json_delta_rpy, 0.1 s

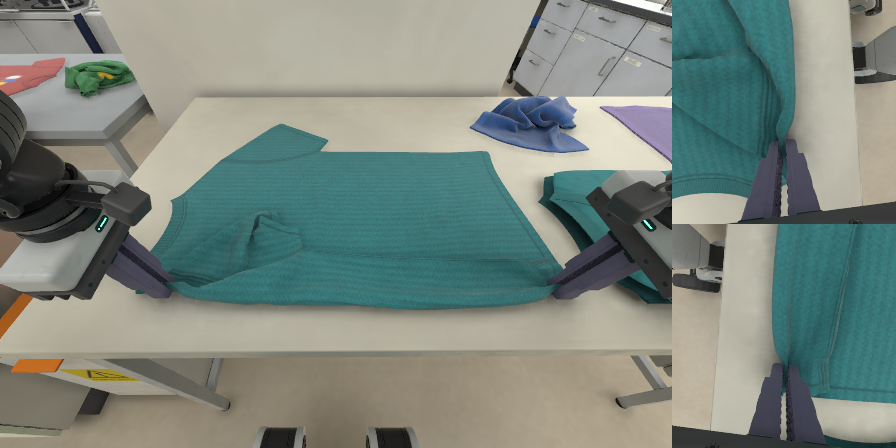R 329 -328 837, 7 0 -100, 100 0 7, 6. L 331 254 836, 9 0 -100, -100 -2 -9, 7. Base. Head 0 49. Camera 148 0 1179, 66 0 -75, 0 -100 0

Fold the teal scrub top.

{"right": {"grip": 0.06}, "left": {"grip": 0.06}}
